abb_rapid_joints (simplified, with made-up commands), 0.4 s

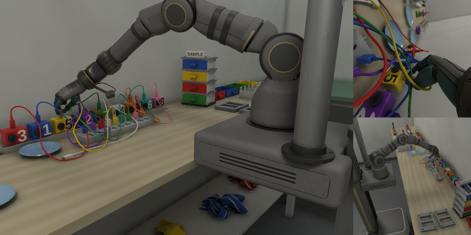R joints -23 60 -20 66 -90 -41 34, 671 211 87, 58 3 -81, 7 99 8, 1, tips 10 30 103, 15 50 105, 6 37 53. Torso joints 534. Base. Camera -214 709 326, 62 -74 -26, -77 -64 0
MoveAbsJ [-22.6,59.9,-19.8,66.2,-89.7,-40.7,34.3], v10, fine, tool0;
g_MoveTo 0.7;
Set_thumb [10.5,30.3,103.4];
Set_index [14.6,49.8,105.0];
Set_middle [5.8,37.4,53.0];
Set_torso [534.1];
Set_base [0.0,0.0,0.0];

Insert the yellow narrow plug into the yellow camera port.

MoveAbsJ [-21.9,60.8,-19.0,65.6,-88.0,-39.9,33.7], v20, fine, tool0;
g_MoveTo 0.0;
Set_thumb [14.6,43.8,98.6];
Set_index [16.1,35.4,99.1];
Set_middle [5.8,37.4,53.4];
